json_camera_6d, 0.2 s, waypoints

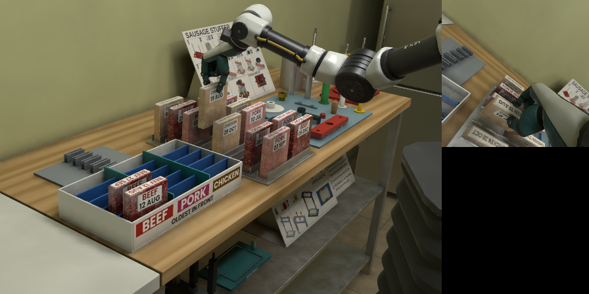R -18 -165 1523, -6 92 39, -81 -27 51, 7, tips 15 31 124, 16 63 125, 7 44 66, -9 40 59, -21 39 53. Base. Camera 638, 6 -92 -39
{"arm": {"position": [-0.018, -0.165, 1.523], "rotation": [-0.577, 0.290, -0.764, -0.815, -0.271, 0.513], "gripper": 0.007, "thumb": [0.015, 0.031, 0.124], "index": [0.016, 0.063, 0.125], "middle": [0.007, 0.044, 0.066], "ring": [-0.009, 0.040, 0.059], "little": [-0.021, 0.039, 0.053]}, "base": [0.000, 0.000, 0.000]}

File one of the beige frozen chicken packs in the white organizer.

{"arm": {"position": [-0.015, -0.202, 1.496], "rotation": [-0.576, 0.282, -0.767, -0.815, -0.264, 0.515], "gripper": 0.000, "thumb": [0.016, 0.046, 0.120], "index": [0.017, 0.050, 0.121], "middle": [0.007, 0.044, 0.065], "ring": [-0.009, 0.041, 0.057], "little": [-0.021, 0.040, 0.053]}, "base": [-0.001, 0.001, 0.000]}
